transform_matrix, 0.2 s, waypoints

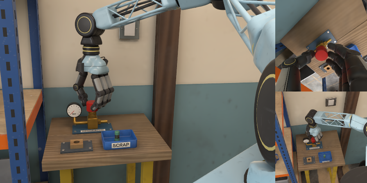R 800 -122 109, -1 0 -100, -94 -35 0, 39, tips 0 -32 176, 30 28 178, 0 31 179, -30 29 178. Camera -7 375 398, 72 -65 -25, -66 -75 3
matrix: 0.350 -0.937 -0.006 0.800 -0.937 -0.350 0.004 -0.122 -0.006 0.004 -1.000 0.109; gripper: 0.039; thumb: 0.000 -0.032 0.176; index: 0.030 0.028 0.178; middle: 0.000 0.031 0.179; ring: -0.030 0.029 0.178

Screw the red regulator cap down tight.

matrix: 0.350 -0.937 -0.006 0.801 -0.937 -0.350 0.004 -0.122 -0.006 0.004 -1.000 0.109; gripper: 0.030; thumb: 0.000 -0.027 0.176; index: 0.030 0.020 0.178; middle: 0.000 0.030 0.178; ring: -0.030 0.021 0.178
